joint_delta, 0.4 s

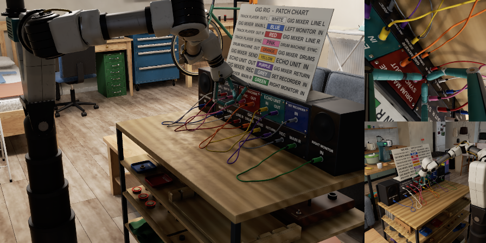R joints 102 34 -122 101 62 -54 -35, 730 -134 111, 49 0 -87, -38 90 -21, 14, tips 0 -15 164, 9 5 166, -14 6 162. Torso joints 411. Base. Camera -213 -1421 569, 45 84 -31, 88 -48 -2

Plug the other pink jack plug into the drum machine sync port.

R533510505531562473477505t500500503i508504503m501501504 B500500500
